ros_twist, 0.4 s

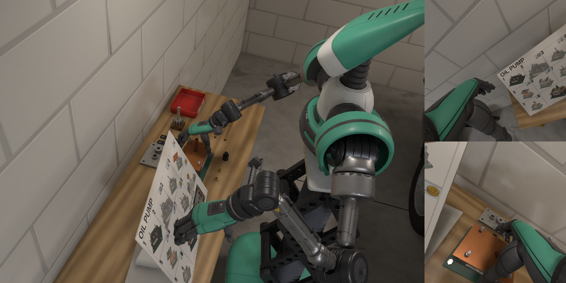R 446 -88 80, 3 12 -99, 98 -18 1, 96, tips 15 -13 123, 21 105 124, 4 106 125, -13 107 122, -27 104 102. L 373 465 342, 0 0 -100, -100 0 0, 96, tips 15 12 123, 21 -106 124, 4 -106 125, -13 -107 122, -28 -104 102. Base. Camera 390 1023 1132, 0 -74 -67, -99 -9 11

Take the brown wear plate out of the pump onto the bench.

right_twist: {linear: {x: 0.004, y: 0.000, z: -0.043}, angular: {x: 0.02, y: -0.01, z: 0.00}}
right_gripper: {position: 0.096}
right_thumb: {thumb_x: 0.000, thumb_y: 0.000, thumb_z: 0.000}
right_index: {index_x: 0.000, index_y: 0.000, index_z: 0.000}
right_middle: {middle_x: 0.000, middle_y: 0.000, middle_z: 0.000}
right_ring: {ring_x: 0.000, ring_y: 0.000, ring_z: 0.000}
right_little: {little_x: 0.000, little_y: 0.000, little_z: 0.000}
left_twist: {linear: {x: 0.000, y: 0.000, z: 0.000}, angular: {x: 0.00, y: 0.00, z: 0.00}}
left_gripper: {position: 0.096}
left_thumb: {thumb_x: 0.000, thumb_y: 0.000, thumb_z: 0.000}
left_index: {index_x: 0.000, index_y: 0.000, index_z: 0.000}
left_middle: {middle_x: 0.000, middle_y: 0.000, middle_z: 0.000}
left_ring: {ring_x: 0.000, ring_y: 0.000, ring_z: 0.000}
left_little: {little_x: 0.000, little_y: 0.000, little_z: 0.000}
cmd_vel: {linear: {x: 0.000, y: 0.000}, angular: {z: 0.000}}
